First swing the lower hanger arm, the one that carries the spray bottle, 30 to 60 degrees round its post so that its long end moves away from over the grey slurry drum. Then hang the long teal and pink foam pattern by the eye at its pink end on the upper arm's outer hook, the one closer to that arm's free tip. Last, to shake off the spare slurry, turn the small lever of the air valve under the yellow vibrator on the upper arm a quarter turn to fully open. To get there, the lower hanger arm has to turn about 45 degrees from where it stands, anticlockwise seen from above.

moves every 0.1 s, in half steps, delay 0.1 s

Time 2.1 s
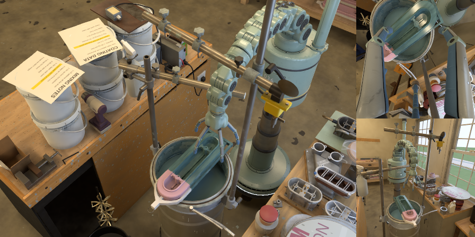C549 R535820497500600500578500437182t500400692i595469692m559581692r441581692l405469692e562713532

hold
R496498501502500502500
R484494502503498506500
R467486502504496515500
R449480501507494523500
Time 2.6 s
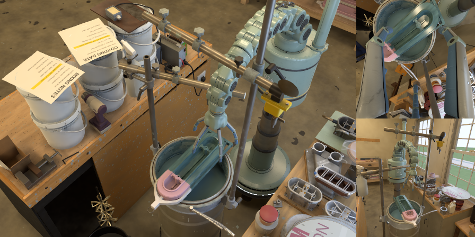C549 R532818497495600502579505438182t500400692i595469692m559581692r441581692l405469692e563712531

R433470501508492531500
R421466501511490536500
R413462502511490540500
R413464502512490542500
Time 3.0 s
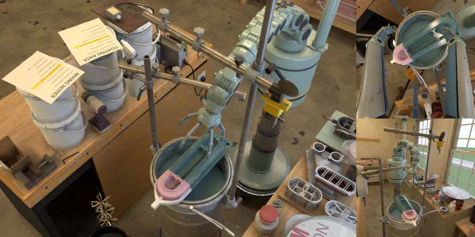C549 R511810498467594508578532446182t500400692i595469692m559581692r441581692l405469692e565713529

R413464504512488542500
R411466504512488542500
R411464502510488542500
R411464502510490542500
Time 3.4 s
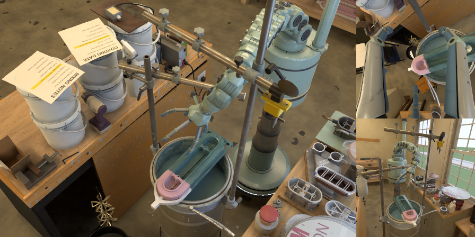C549 R494803499443582512570555455182t500400692i595469692m559581692r441581692l405469692e567717528

R411466502510490542500
R411468504510488542500
R414472508511488538500
R419474513509490534500
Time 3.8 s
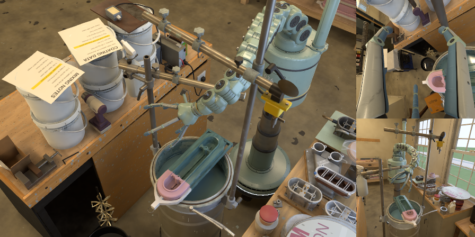C549 R474794500422561513554576465182t500400692i595469692m559581692r441581692l405469692e564725528

R431480519507494525500
R446488525504496517500
R464492523
R477494519499498504500
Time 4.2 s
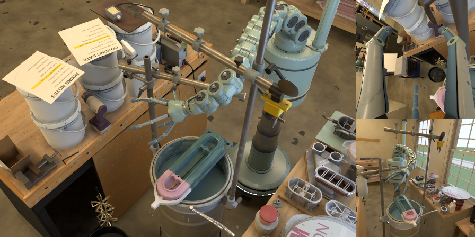C549 R461791505415551512545584469182t500400692i595469692m559581692r441581692l405469692e559729531

R489498509
R495502503
hold
hold
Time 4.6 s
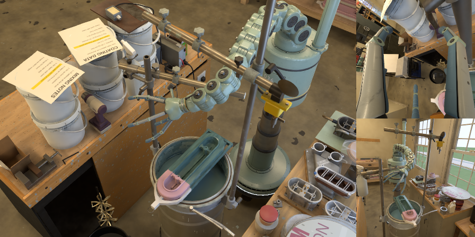C549 R460790506414550511545584469182t500400692i595469692m559581692r441581692l405469692e558729533

hold
R495500505
R488500511
R477498519500502500500
R471498522
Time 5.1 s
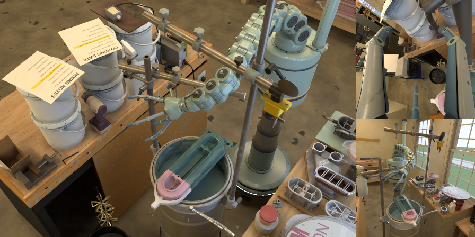C549 R458790507414550512545584469182t500400692i595469692m559581692r441581692l405469692e557729534

R467500522
R465502519
R472502514500498500500
R479500509500494500500
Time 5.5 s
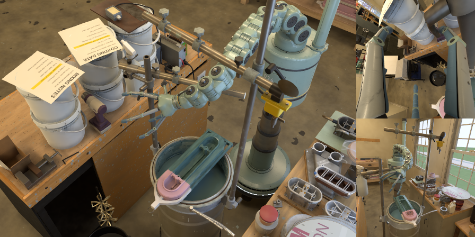C549 R451791512414550512545584469182t500400692i596469691m559581692r441581692l405469692e552731536

R492498503500486502500
R503498496500480500500
R513500494500480500500
R513500492498482498500
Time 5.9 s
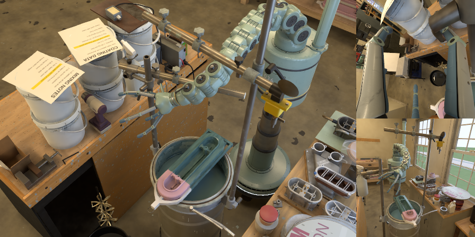C549 R450790511413550504547584474182t500400692i597469691m559581692r441581692l405469692e552726540

R511500491498486498500
R511504491500492498500i495501502
R510504489500494498500i494502502
R508502487498496498500i493502503
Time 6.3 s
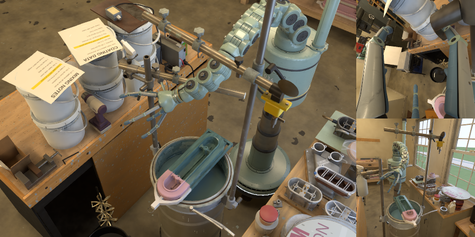C549 R452791510414550496550584478182t500400692i601467689m559581692r441581692l405469692e554723542

R506500489498496498500i490503504
R506500489i488504505
R506500489498498500500i485505506
R506500489i483505506
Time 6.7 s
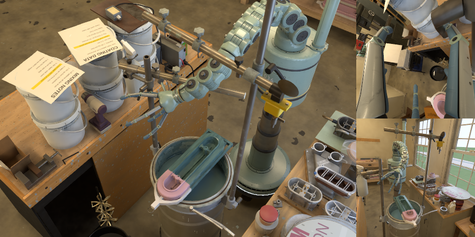C549 R453791509414551494551583479182t500400691i604466688m559581692r441581692l405469692e554722543

R506500489i481506507
R506500487i480507508
R506500487500500498500i478507508
Ri476508508
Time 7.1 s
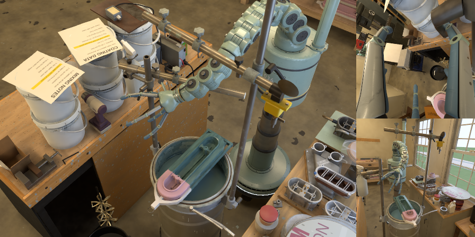C549 R453791509414551493551583479182t500400691i604466688m559581692r441581692l405469692e554722543

Ri474508509
Ri473509509
Ri472509509
R506502485i471510509
R506502485498498500500i469510510
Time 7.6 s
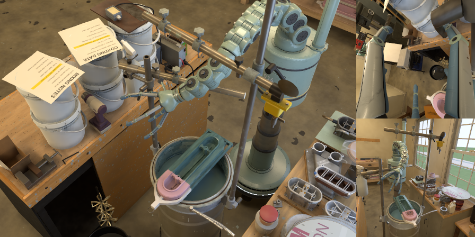C549 R453791509415552493552583479182t500400691i602467688m559581692r441581692l405469692e554721543

R508502483i468510510
R511502481500498500500i467511510
R511504479i467511510
R511502479498496500500i466511510
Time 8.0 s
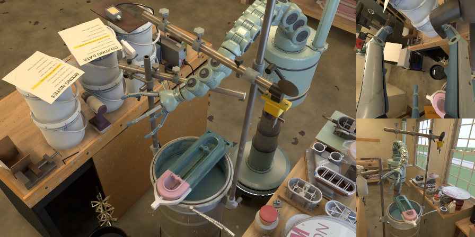C549 R454791509415552493552583479182t500400691i600467689m559581692r441581692l405469692e554721543

R513502480i465511510
R513502478498494498500i465511509
R516502474i466511509
R518500472498494498500i465511509
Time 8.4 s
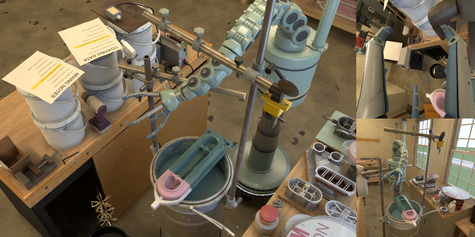C549 R456791509415553490553582480182t500400691i598468690m559581692r441581692l405469692e556720543

R520498471498492498500i465511509
R521494469498492498500
R521492469499494496500i464512509
R521488465499496496500
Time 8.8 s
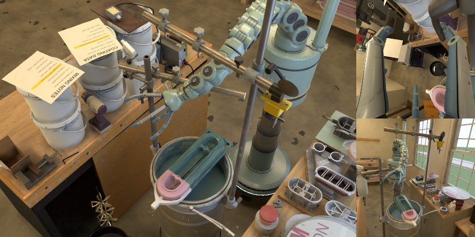C549 R459791507417554487556580480182t500400691i598468690m559581692r441581692l405469692e558717543

R521486465499498496500i463512509
R519484464
R515486468502498498500
R512486471502496498500i463512509
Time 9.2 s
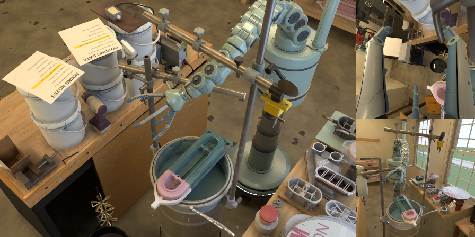C549 R462789505418556487558578477182t500400691i597469691m559581692r441581692l405469692e559714542

R510490473i463512509
Ri462512509
hold
hold
R504496482
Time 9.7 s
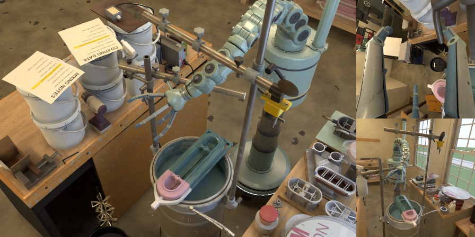C549 R463789504419557487559578477182t500400691i596469691m559581692r441581692l405469692e560713541

R504498486506494503500i462512508
R509498493505494505500i463512508
R516494498
R528484500i469510506
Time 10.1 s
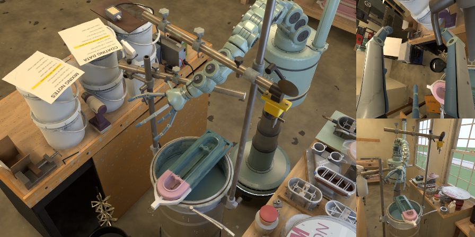C549 R463789506418556487557579478182t500400691i588471694m559581692r441581692l405469692e562713542

R541472498502498498500i474508505
R554454489503504490500i480506504
R566438477502508482500i486505503
R571432467502512474500i491503502
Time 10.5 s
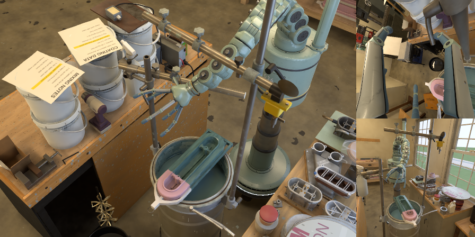C549 R472782506420559487560577478182t500400692i570477698m559581692r441581692l405469692e569701541

R572440474500514468500i521493496
R576448478499514465500i527491493
R579454483500512470500i523493493
R583470495502508472500
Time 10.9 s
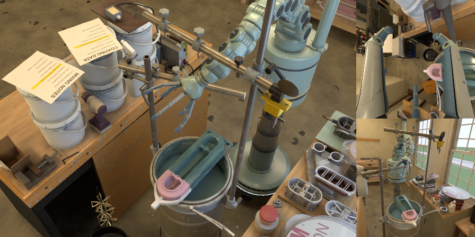C549 R488770501434575492573562471182t500400691i588471694m559581692r441581692l405469692e573688542

R582484507501504476500i504499498
R572496520502502482500
R558504532504502488500
R541506542501500492500
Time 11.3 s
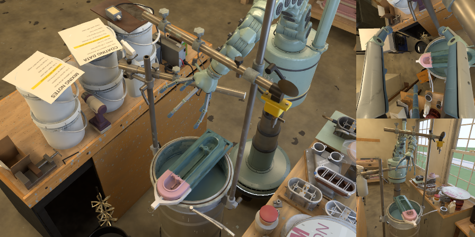C549 R504768503445583494580551470182t500400691i595469691m559581692r441581692l405469692e579680546

R526508548501498494500e514478532
R515504551e509480534
R508506556500498498500i507498498
R504504557500496498500i506498498
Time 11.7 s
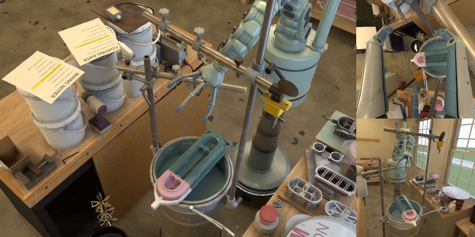C549 R510769513447584493582549471182t500400691i592470692m559581692r441581692l405469692e581676554

R500502561500496498500i507498498
R498504560500496498500i506498498
R493504562502496498500
R488502559500496498500i505498498
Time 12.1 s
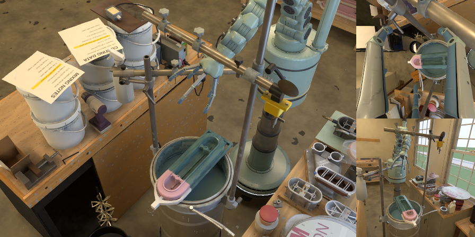C549 R509770527447585491583549474182t500400691i595469692m559581692r441581692l405469692e580672564

R484504558500496498500i505498498
R480504554500496500500
R479502550502496500500
R480502544502496500500
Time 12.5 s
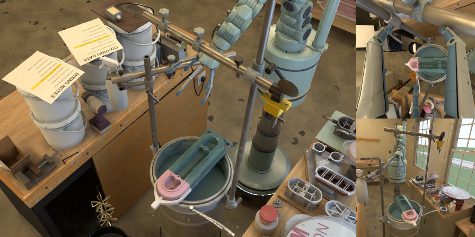C549 R506771537448585490584549477182t500400691i596469691m559581692r441581692l405469692e577671574

R478502539
R481500532500498500500
R487500522500496500500
R499502506500492502500
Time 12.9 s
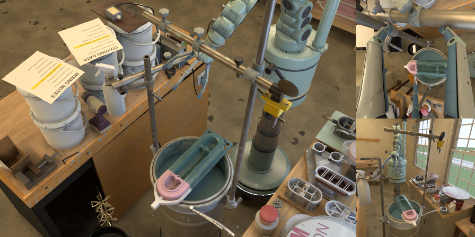C549 R502771545448585488585549479182t500400691i596469691m559581692r441581692l405469692e574671580

R512504488497486504500i503499499
R521506465495482505500i501500500
R528510447495478507500i497501501
R525512435490476511500i496501501
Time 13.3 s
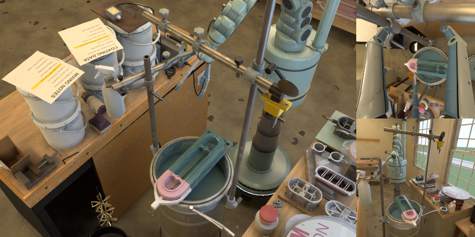C549 R505772538447582480585552488182t500400691i599468691m559581692r441581692l405469692e577672578

R520512432488472512500
R515512437488470512500
R512514445488466511500
R508514459489464509500
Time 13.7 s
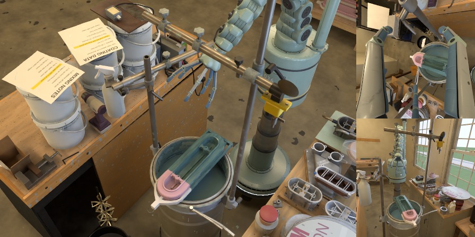C549 R509775524446575463581559502182t500400691i595469691m559581692r441581692l405469692e580676572

R504510472489462507500
R499508482489462507500
R496508487489462505500e440520552
R493510493491462505500e431524563
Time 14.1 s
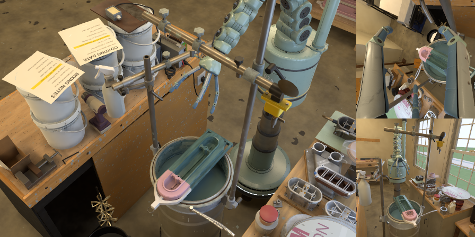C549 R510776518453571447576563517182t500400691i595469691m559581692r441581692l405469692e572679579

R490510499491462505500e431526563
R484508502489462505500e435530547
R481508505489462505500
R481512509490462503500
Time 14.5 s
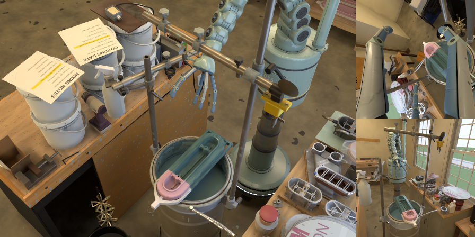C549 R508778517469565430565568534182t500400691i595469691m559581692r441581692l405469692e559685588

R480512513490462503500
R478510511492466503500
R483510510492472503500
R487504506494480503500
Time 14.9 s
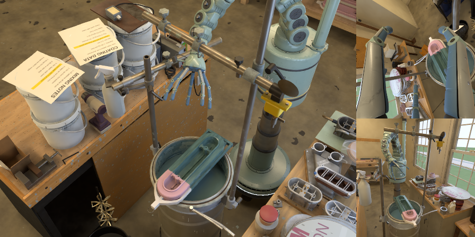C549 R505780518485561422555570545182t500400691i595469691m559581692r441581692l405469692e547692592

R491502505494488501500
R496502501496494501500
hold
R500498500500500500500
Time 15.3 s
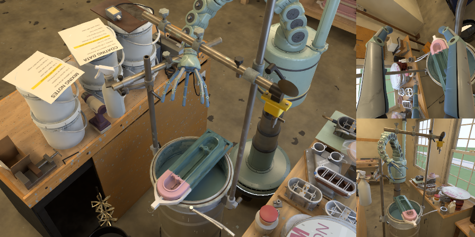C549 R504781519491559419550572547182t500400691i595469691m559581692r441581692l405469692e544695594

hold
hold
R486512502
R469524504500504502500
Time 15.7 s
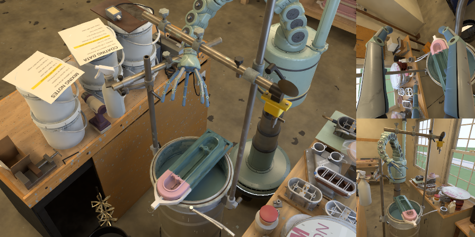C549 R504781519491559420551572547182t500400691i595469691m559581692r441581692l405469692e543696594

R456532498501510506500
R453534489505514509500
R450530483507518511500i507498498
R450526481507520509500i514495495
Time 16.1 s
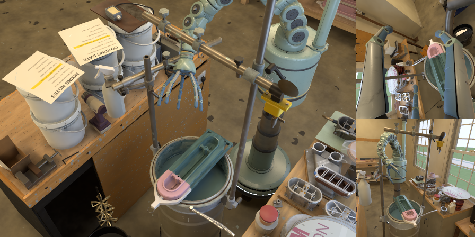C549 R495787517481560422550574545182t500400691i582473696m559581692r441581692l405469692e540700591

R456514484505516507500i519494494
R465506491i523493492
R470502498500504502500i525492490
R476498499i526491489
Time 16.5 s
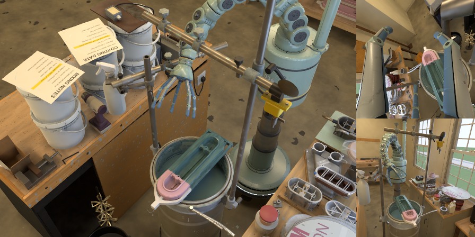C549 R489790515474561426551575543182t500400692i582473697m559581692r441581692l405469692e541702587

R484496502i528491488
R487496504502500500500i530490487
Ri531490486
Ri533489484
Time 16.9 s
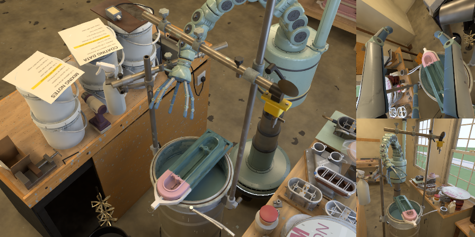C549 R488790514473562426551574543182t500400691i587472695m559581692r441581692l405469692e541702586

Ri532489483
Ri533489483
Ri533489483
Ri534489482
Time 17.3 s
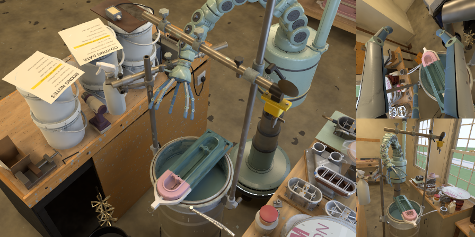C549 R488790513474562426551574544182t500400691i590471694m559581692r441581692l405469692e541702586

R482494512i534489482
R478492511i534489481
R476492511i534489481
R476492511i534489481
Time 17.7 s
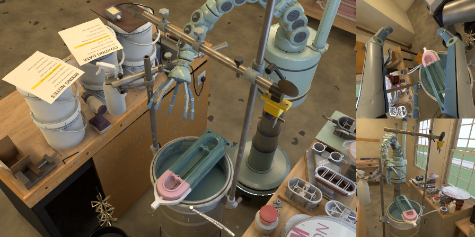C549 R488790513474562426551574544182t500400691i592470693m559581692r441581692l405469692e540703586

R476492513i534489481
R498500502500500500500
Ri535489481
Ri531490482
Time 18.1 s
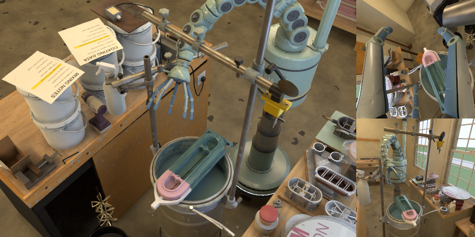C549 R488790512475561425552574543182t500400691i600467689m559581692r441581692l405469692e540703585

Ri525492485
Ri522493486
Ri521493487
R488498511i520493488
R496496514i520494489
R504494517500502500500i519494489
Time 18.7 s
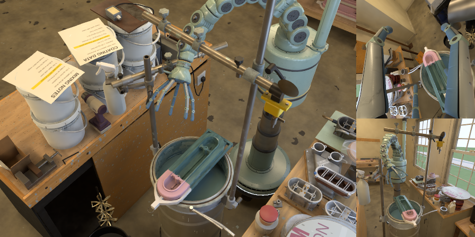C549 R489790512475562425551574544182t500400691i603467688m559581692r441581692l405469692e540702585

R516492516498504500500i516495491
R523490509496510497500i513496492
R525488495495520493500i509497495
R525488481493530489500i505498497
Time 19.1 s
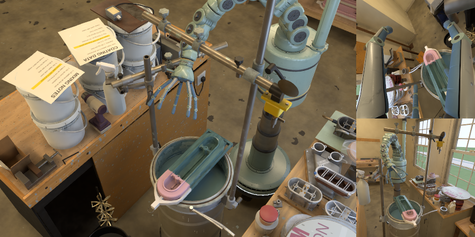C549 R493788513471560425556574537182t500400691i612464683m559581692r441581692l405469692e544699586

R523492469492540485500i495501503
R520492460493546481500i484505508
R517492464495548477500i483505508
R514490472498548473500i488504506
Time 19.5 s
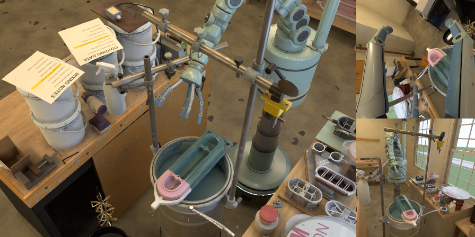C549 R495786508458560432572568516182t500400691i604466687m559581692r441581692l405469692e552696581

R512488475500548472500
R507484477500548474500
R507482481502546474500
R506482483502546472500
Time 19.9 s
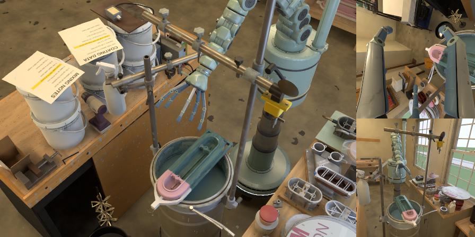C549 R497785504450568447584552488182t500400691i596469692m559581692r441581692l405469692e562690567

R510480485502546470500
R517482490502546470500
R521480497504544468500
R524482501505540466500
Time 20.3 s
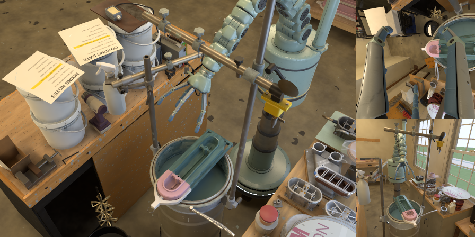C549 R501782502452580464585533460182t500400691i596469692m559581692r441581692l405469692e568684558

R524480501507534463500
R526480504509528461500
R526484504510522459500
R522488505509514461500
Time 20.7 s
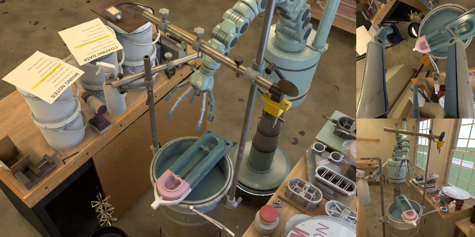C549 R508778503469592477580512441182t500400691i596469692m559581692r441581692l405469692e565683554

R516490504508508471500
R508496503506504483500
R504498501503502492500
hold
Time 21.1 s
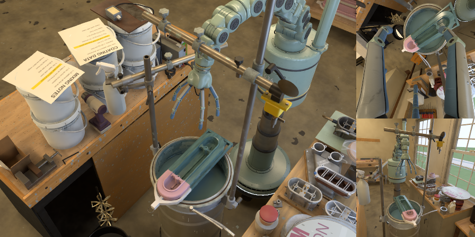C549 R512777504486598483578501437182t500400691i596469692m559581692r441581692l405469691e561686551

hold
R498500502
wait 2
R498500502
hold
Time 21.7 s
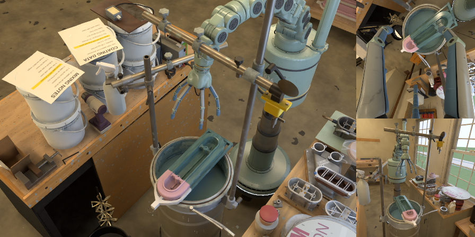C549 R512777504486598483578500437182t500400691i596469692m559581692r441581692l405469691e560686551

hold
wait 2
R500506500
R500514500e500510502
R500522500e500522502
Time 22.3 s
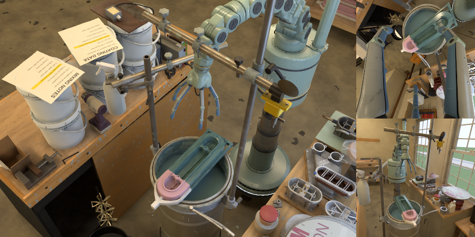C549 R512778504486598483578500437182t500400691i596469692m559581692r441581692l405469691e560687551

R500530500e502532500
R500536500e500536502
R502544498e500542500
R498550502e500548500
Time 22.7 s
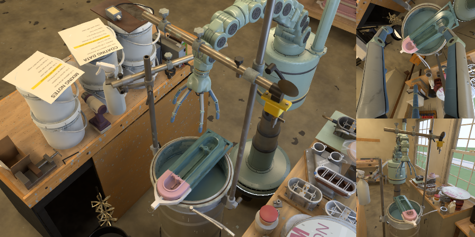C549 R512786505486598484578501437182t500400691i596469692m559581692r441581692l405469691e560695551

R500556500e498552500
R502554500e500550500
R500550500e500546500
R500540500e500542500
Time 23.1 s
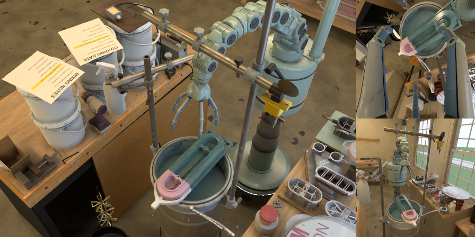C549 R512796505486598483578500437182t500400691i596469692m559581692r441581692l405469691e560705551

R500544500e500544500
R500546500e500546502
R500546500e500548500
R500546500e500548500
